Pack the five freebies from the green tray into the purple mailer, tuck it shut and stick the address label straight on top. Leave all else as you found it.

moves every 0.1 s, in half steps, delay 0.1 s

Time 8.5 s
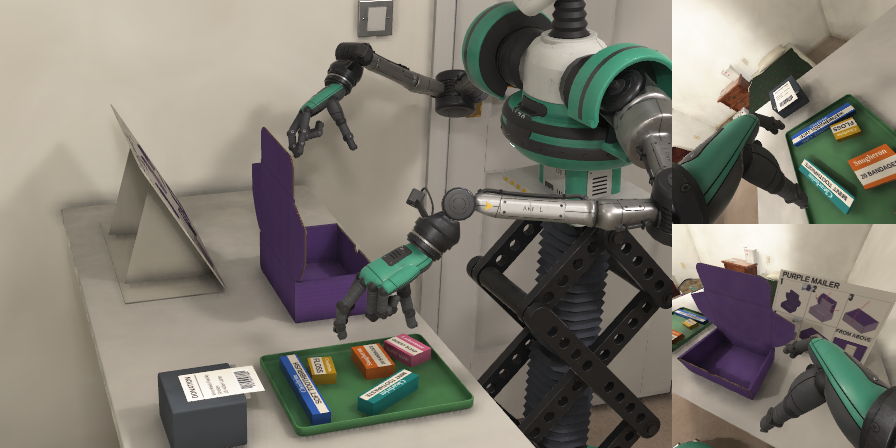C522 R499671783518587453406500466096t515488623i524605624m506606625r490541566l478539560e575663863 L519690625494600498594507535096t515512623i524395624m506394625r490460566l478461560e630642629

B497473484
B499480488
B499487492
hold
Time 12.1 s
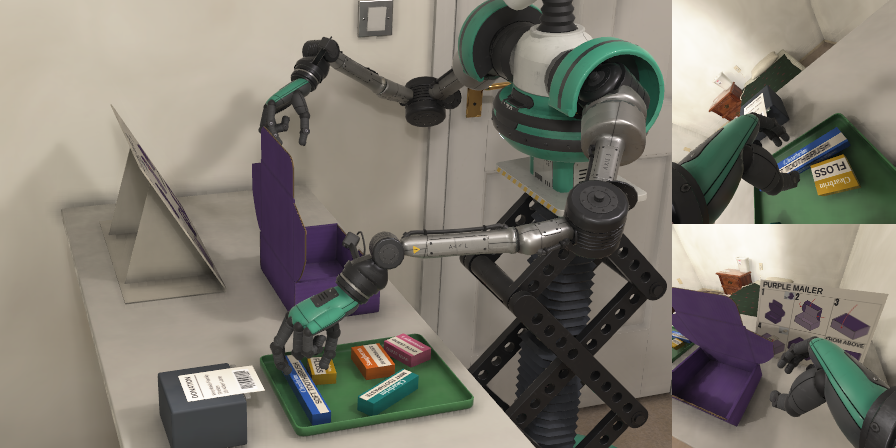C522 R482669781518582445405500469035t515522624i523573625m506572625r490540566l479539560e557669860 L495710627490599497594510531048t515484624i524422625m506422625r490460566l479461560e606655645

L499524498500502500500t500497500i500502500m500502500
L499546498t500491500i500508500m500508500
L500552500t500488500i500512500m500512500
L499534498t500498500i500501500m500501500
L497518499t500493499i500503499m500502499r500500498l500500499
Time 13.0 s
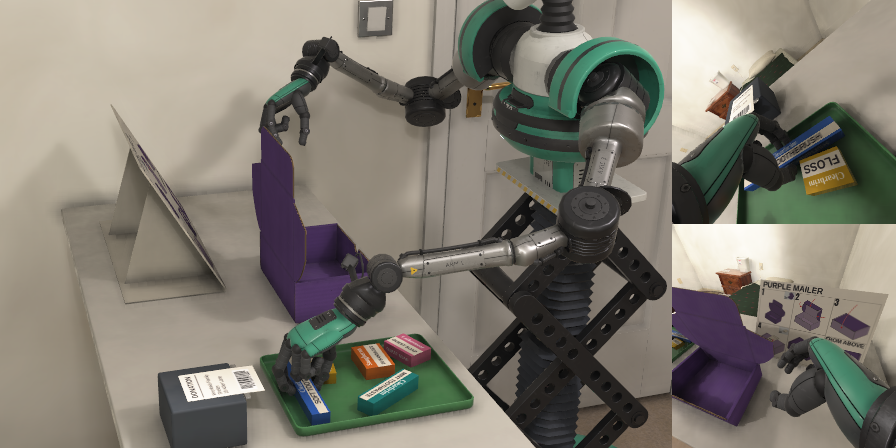C522 R482668781518582445405500468035t515522624i523573625m506572625r490540566l479539560e557669860 L494719627490599497595510530028t515475624i524432626m506432625r490460565l478461559e604658647

L500494500m500505498r500500497l501499497
L500466500t501487497i500506499m500506498r500500497
L503434505i499508498m500507498r500500497l501499498
L516420528499500503500r500500497l500500498
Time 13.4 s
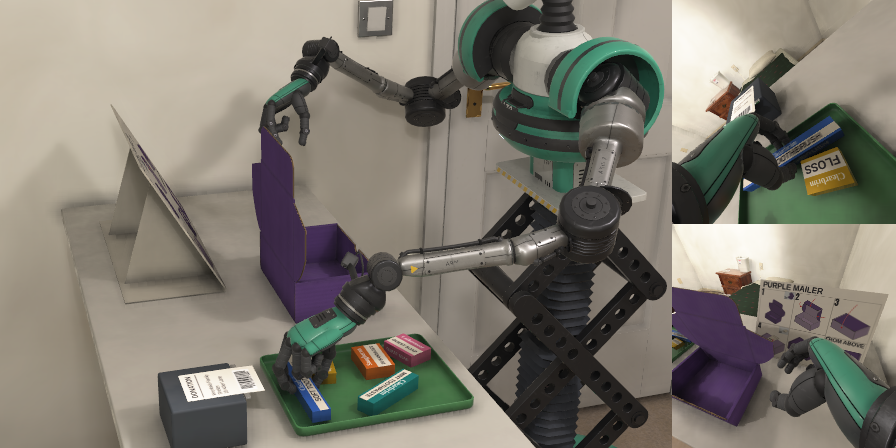C522 R482669781518582445405500468035t515522624i523573625m506572625r490540566l479539560e557669860 L494715626490599497595510531026t515473624i524432625m506432625r490460562l479460556e606656645

L533428555498500505500r500500497l500500498
L547446579496500509500e569472475
L554464591496500509500r500499497l500499498
L558474598497500511500
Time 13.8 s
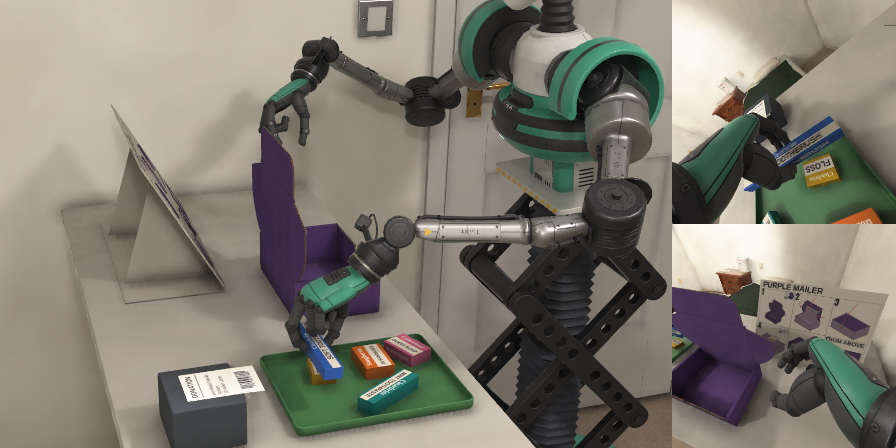C522 R482668781518582445405500468035t515522624i523573625m506572625r490540566l479539560e557669860 L501702638485599494594516531025t515473624i523433625m506433625r490460559l479460553e618651641

L559476600499500510500
L555476602499500510500r500499499l500499498
L547478604498500508500
L531482609496500509500
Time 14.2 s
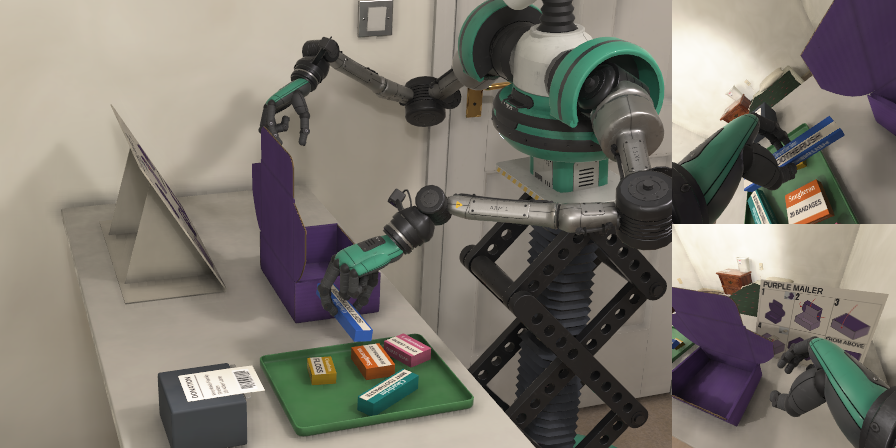C522 R482668781518582445405500468035t515522624i523573625m506572625r490540566l479539560e557669860 L513697658478597493592524531025t515473624i523433625m506433625r490459557l478458551e627648639

L512484615496500509500r499498499
L487490615498502508500
L469494612498502508500e433572540
L454498606498500508500e419572548
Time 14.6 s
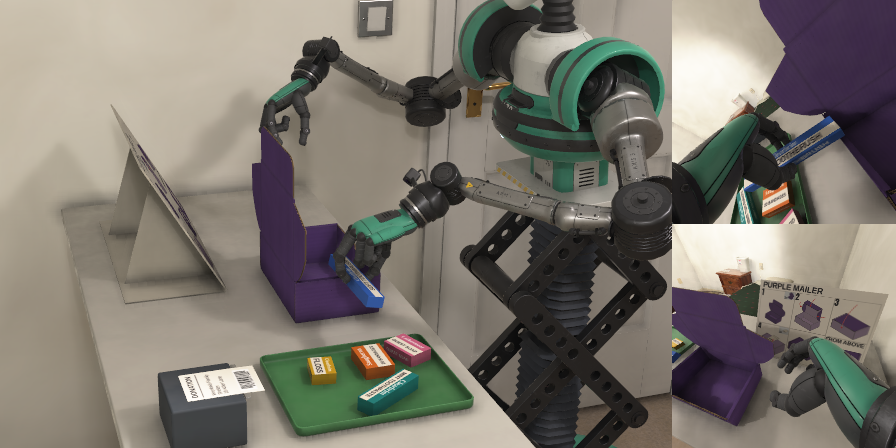C522 R482668781518582445405500468035t515522624i523573625m506572625r490540566l479539560e557669860 L514694680471595491591530529025t515473624i523433625m506433625r490457556l478458550e619659644

L446498604497500506500e413566558
L443500603498500505500e413558565
L443498603498500508500
L445500602498500508500
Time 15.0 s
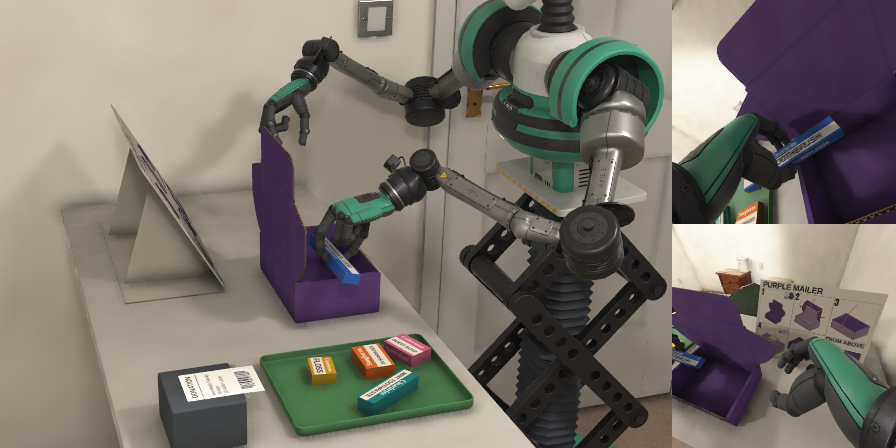C522 R482668781518582445405500469035t515522624i523573625m506572625r490540566l479539560e557669860 L504693701467594489589535529025t515473624i523433625m506433625r490457556l478458550e602671658

L448502598497500506500
L456512580498500505500
L469522559498500505500e465512545
L484518529
